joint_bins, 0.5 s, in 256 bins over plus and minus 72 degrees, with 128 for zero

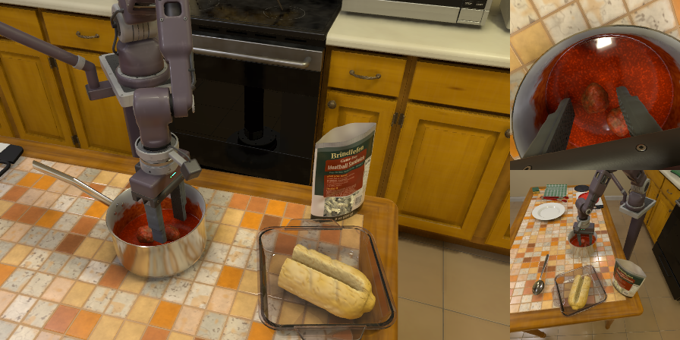R joints -3 49 -11 100 16 32 125, 512 -76 871, -1 0 -100, 60 -80 -1, 54. Camera 1118 -198 1463, -71 35 -61, 44 90 0

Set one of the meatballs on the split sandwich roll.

129 133 130 128 129 122 127 89
